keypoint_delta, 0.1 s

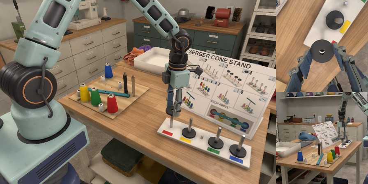R 133 470 604, 0 100 0, 26 0 -97, 53. Base. Camera 597, -1 54 84, 100 3 0

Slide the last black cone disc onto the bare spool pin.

R500506500503499491498499509 B500500500
